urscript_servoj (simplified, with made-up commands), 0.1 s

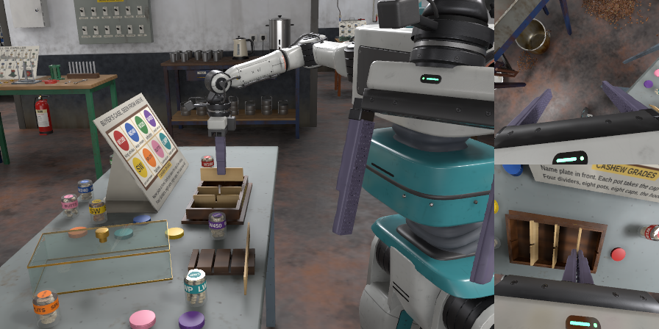R joints 80 94 -93 100 -92 77 27, 340 -541 82, 0 0 -100, -35 -94 0, 3. L joints 114 86 -81 122 -87 110 -115, 366 424 321, 26 15 -95, 50 -87 0, 128. Torso joints 404. Base. Camera 615 782 539, -24 -92 -31, -96 27 -3
right: servoj([1.3924, 1.6450, -1.6190, 1.7510, -1.6028, 1.3435, 0.4720])
right: rq_move(249)
left: servoj([1.9933, 1.4933, -1.4177, 2.1357, -1.5146, 1.9171, -2.0131])
left: rq_move(0)
set_torso([0.404])
set_base([0.000, 0.000, 0.0000])

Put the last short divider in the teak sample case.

right: servoj([1.3882, 1.6456, -1.6224, 1.7496, -1.6035, 1.3358, 0.4690])
right: rq_move(255)
left: servoj([1.9932, 1.4925, -1.4178, 2.1355, -1.5147, 1.9173, -2.0126])
set_base([0.000, 0.000, -0.0004])
